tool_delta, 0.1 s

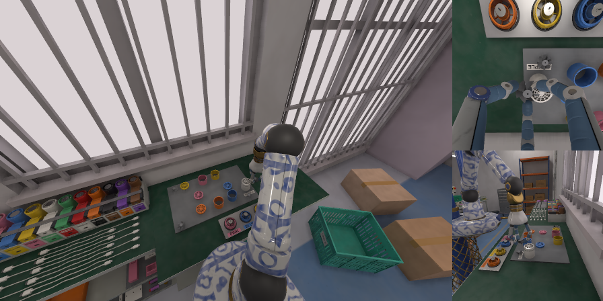R 169 678 571, -1 100 1, -99 -1 10, 35, tips 0 -25 146, 21 12 146, -23 13 146. Base. Camera 1548, 0 63 77, 100 0 0

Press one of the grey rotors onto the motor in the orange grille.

R535457507500501500485t500512495i485490493m516491493 B500500500
